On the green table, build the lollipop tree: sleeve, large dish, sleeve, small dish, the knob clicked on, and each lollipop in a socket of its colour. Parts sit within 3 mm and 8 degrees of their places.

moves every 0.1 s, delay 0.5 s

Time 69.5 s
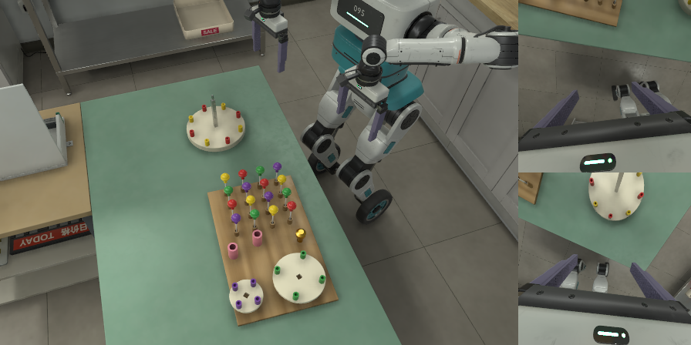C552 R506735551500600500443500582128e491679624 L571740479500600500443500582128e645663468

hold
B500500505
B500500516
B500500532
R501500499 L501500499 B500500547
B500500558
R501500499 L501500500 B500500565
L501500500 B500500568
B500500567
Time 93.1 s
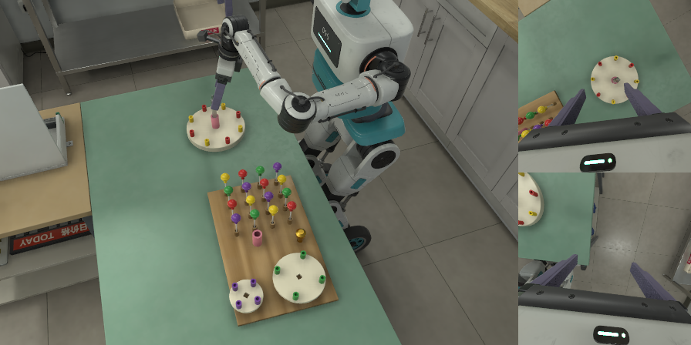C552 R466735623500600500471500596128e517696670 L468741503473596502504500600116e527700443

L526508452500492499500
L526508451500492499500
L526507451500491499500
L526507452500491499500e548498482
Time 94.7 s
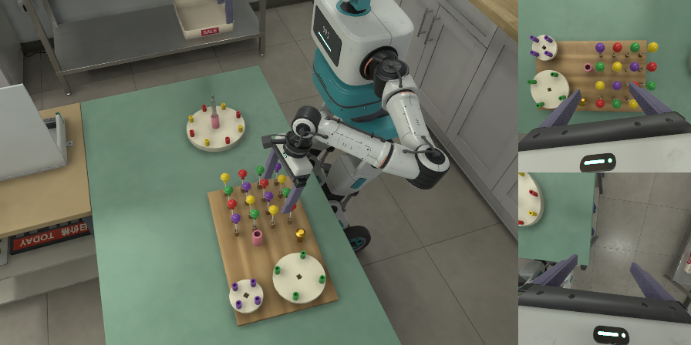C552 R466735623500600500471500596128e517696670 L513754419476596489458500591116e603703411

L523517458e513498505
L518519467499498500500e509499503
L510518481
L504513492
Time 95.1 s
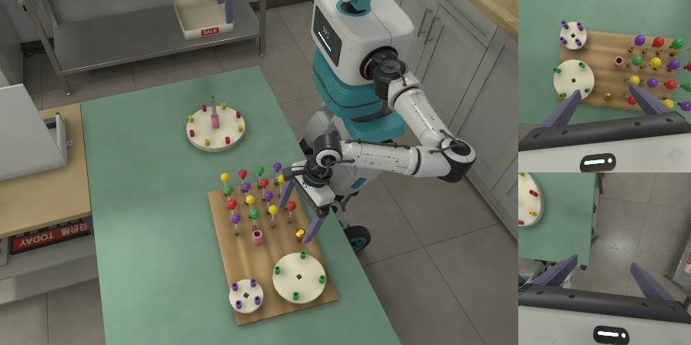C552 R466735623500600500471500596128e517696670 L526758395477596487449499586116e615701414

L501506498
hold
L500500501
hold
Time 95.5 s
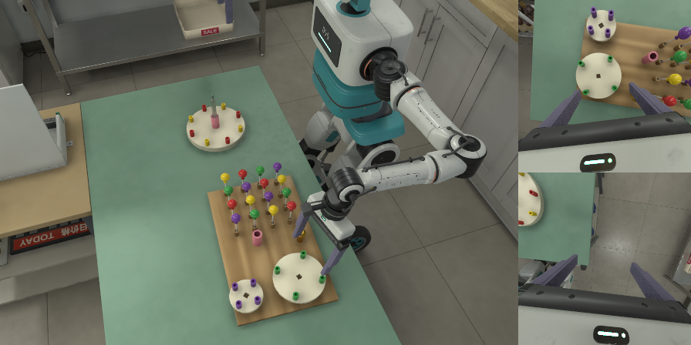C552 R466735623500600500471500596128e517696670 L533766381477596486446499584116e619700416

L500504500
L500509500500500499500
L500514501
L500517500
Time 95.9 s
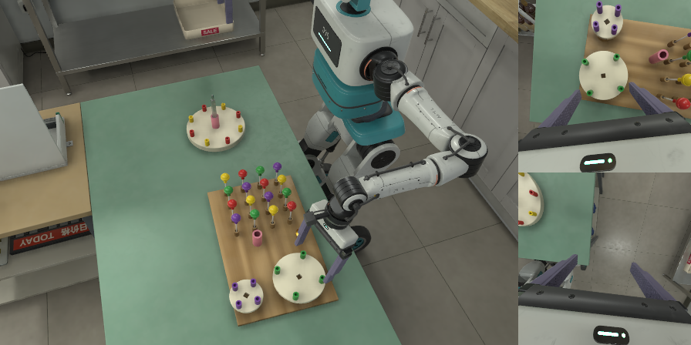C552 R466735623500600500471500596128e517696670 L534767380477596486446500584116e619700416

L500517500
L500516500
L500511500
hold
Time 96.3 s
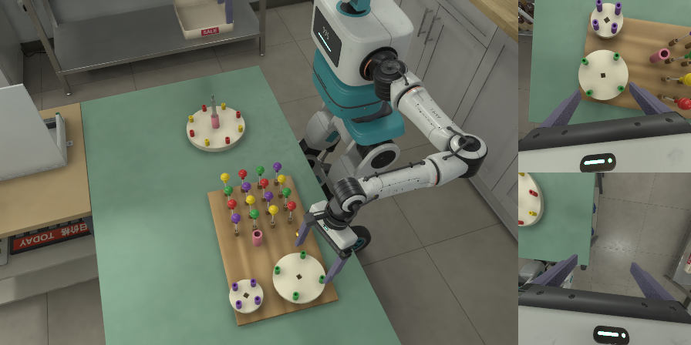C552 R466735623500600500471500596128e517696670 L534771381478597486446500584116e619700415

L500501500
L500500500500500500474
hold
hold
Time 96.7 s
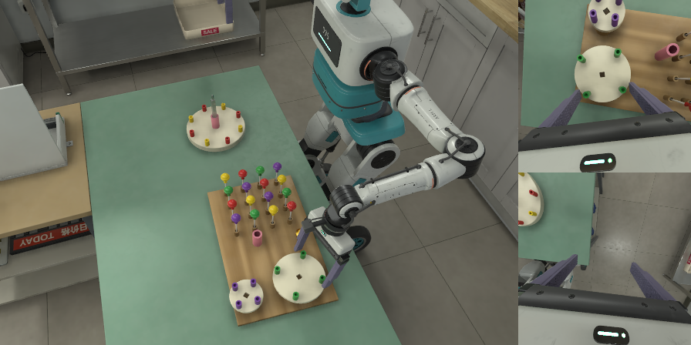C552 R466735623500600500471500596128e517696670 L534777381478597486446500584116e618701415

hold
hold
hold
hold
hold
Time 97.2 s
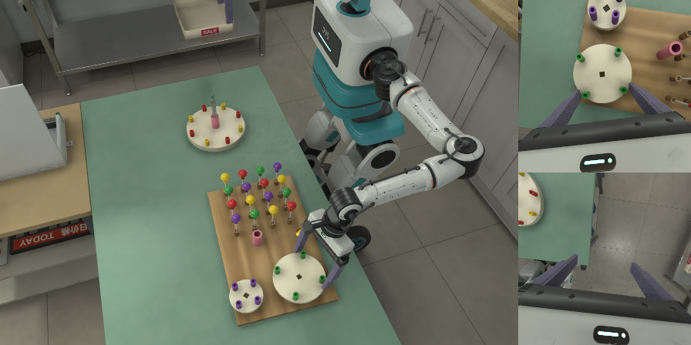C552 R466735623500600500471500596128e517696670 L534778380478597486446500584112e618701415

L500492500
L500482501
L499469502
L496460506500501500500
L490461517500503500500
L483468530500505500500
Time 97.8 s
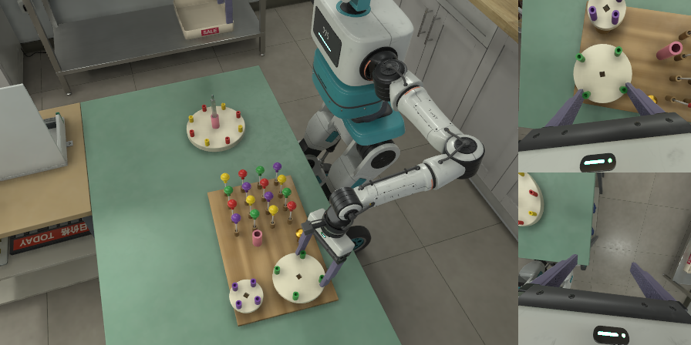C552 R466735623500600500471500596128e517696670 L534778381479597486446500584100e618700415

L479477539500508500500
L476483544500511500500
L474488547500513500500
L474491547501515500500
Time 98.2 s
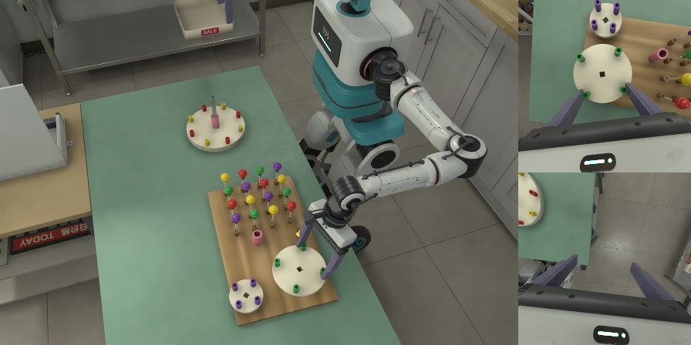C552 R466735623500600500471500596128e517696670 L532762384478597486448500585100e618700415

L475492546501517500500
L476492545501518501500
L477493543500518501500
L477493541500518501500e470502496
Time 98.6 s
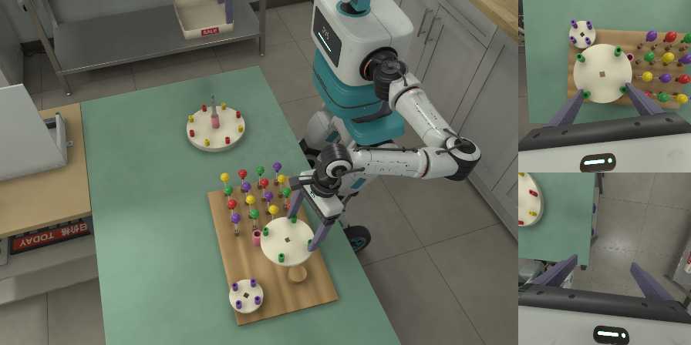C552 R466735623500600500471500596128e517696670 L522753403477597489462501592100e611702413

L479493539500518500500e470501497
L480493538501518500500e468500499
L481494538501518500500
L481494537500518501500
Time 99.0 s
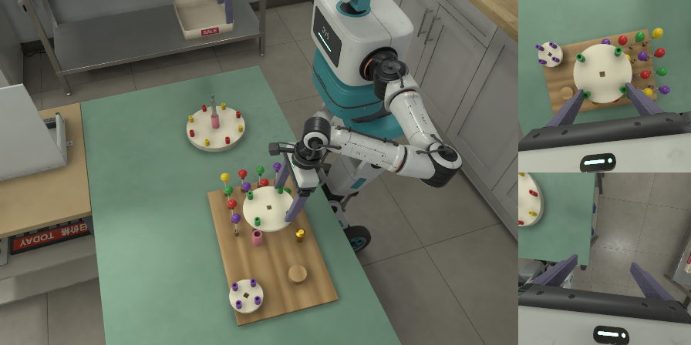C552 R466735623500600500471500596128e517696670 L512751421475597496484500599100e599704410

L481493537500518501500
L480493537501518500500
L480493537501518500500
L480493538500517501500
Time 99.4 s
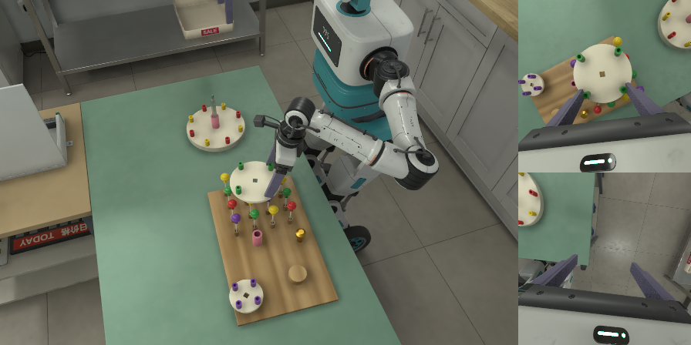C552 R466735623500600500471500596128e517696670 L503748438475597503512500599100e585705410

L480493539500517501500e464495512
L480493540500518501500
L479492542501518501500
L477492544501518501500
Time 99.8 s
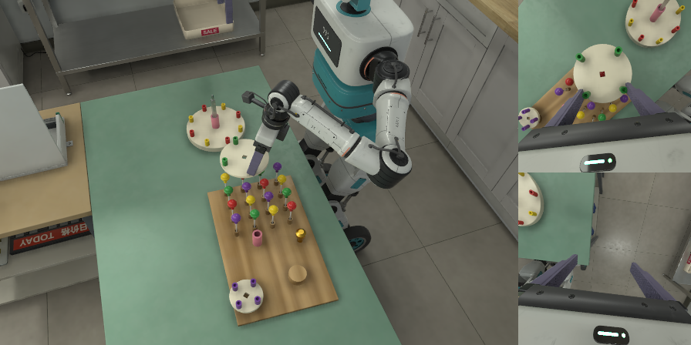C552 R466735623500600500471500596128e517696670 L495745455477597510539500592100e569705413

L476492546500517501500
L476492547500515501500
L475492547500513501500
L475494546500511501500
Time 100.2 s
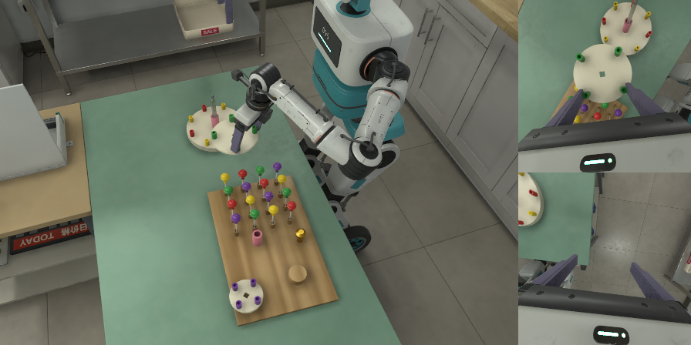C552 R466735623500600500471500596128e517696670 L485741475481597517565500576100e552704420

L477499544501508501500e471493535
L479505540501505501500e478496530
L485510527
L493513513
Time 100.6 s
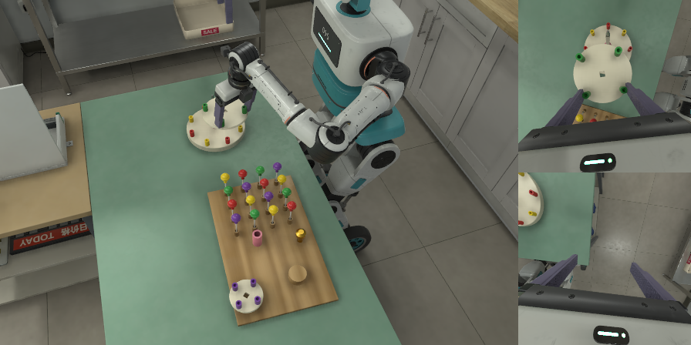C552 R466735623500600500471500596128e517696670 L474738495485597520582500558100e534701434

L498509504
hold
L500500499
hold
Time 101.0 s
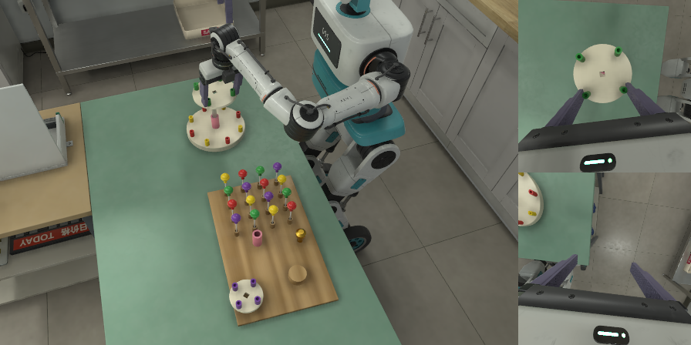C552 R466735623500600500471500596128e517696670 L465740512487597522586500550100e524700447

hold
hold
L500505500500501500500
L499511499
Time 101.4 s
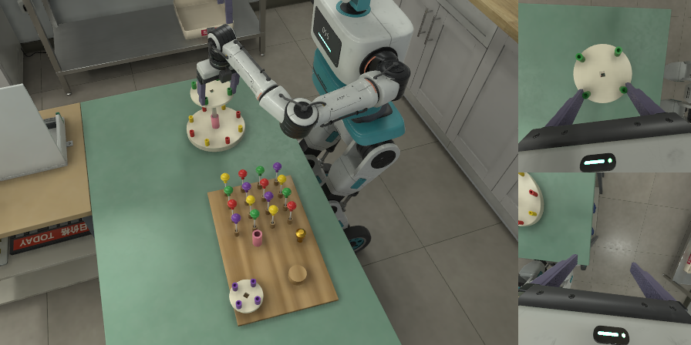C552 R466735623500600500471500596128e517696670 L465742513487597522586500551100e524701448

L499513499
L500511500
L501510501
L500509500
L500507500
